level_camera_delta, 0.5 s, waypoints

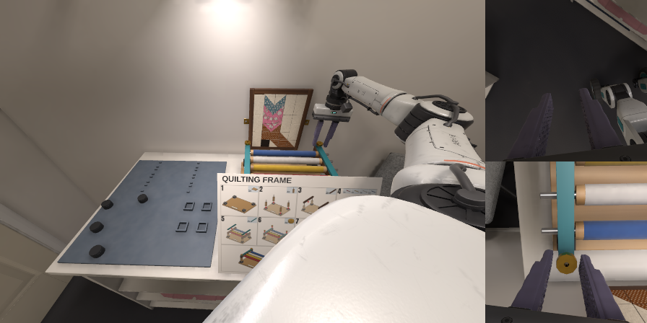R 344 400 601, 0 100 0, -98 0 20, 37. L -433 357 -147, 0 100 0, 78 0 62, 37. Base. Head -43 40. Camera 560, 0 64 77, 100 0 0

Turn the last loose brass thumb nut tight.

R500500500500480500463 L500500500 B500500500
